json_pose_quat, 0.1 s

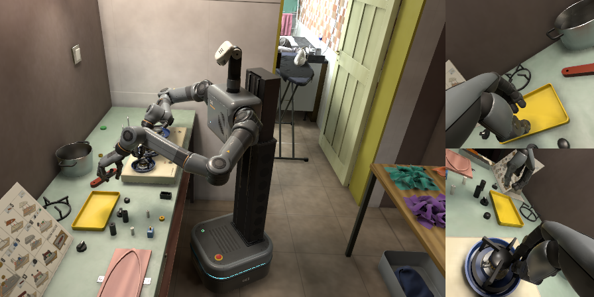R 506 -68 927, 8 9 -99, 93 36 11, 0, tips 17 39 123, 24 55 125, 6 54 124, -14 43 56. L 662 127 969, -1 0 -100, -97 26 1, 22, tips 16 -28 123, 25 -66 125, 6 -66 124, -13 -40 66. Base. Camera 770 1312 1762, -40 -77 -50, -90 44 4
{"right": {"position": [0.506, -0.068, 0.927], "rotation": [0.008, 0.561, 0.825, 0.062], "gripper": 0.000, "thumb": [0.017, 0.039, 0.123], "index": [0.024, 0.055, 0.125], "middle": [0.006, 0.054, 0.124], "ring": [-0.014, 0.043, 0.056]}, "left": {"position": [0.662, 0.127, 0.969], "rotation": [0.004, 0.610, -0.792, -0.003], "gripper": 0.022, "thumb": [0.016, -0.028, 0.123], "index": [0.025, -0.066, 0.125], "middle": [0.006, -0.066, 0.124], "ring": [-0.013, -0.040, 0.066]}, "base": [0.000, 0.000, 0.000]}

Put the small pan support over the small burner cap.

{"right": {"position": [0.506, -0.068, 0.926], "rotation": [0.007, 0.561, 0.825, 0.062], "thumb": [0.017, 0.038, 0.123], "index": [0.024, 0.056, 0.125], "middle": [0.006, 0.055, 0.124], "ring": [-0.013, 0.043, 0.056]}, "left": {"thumb": [0.017, -0.027, 0.124], "middle": [0.006, -0.066, 0.125]}}
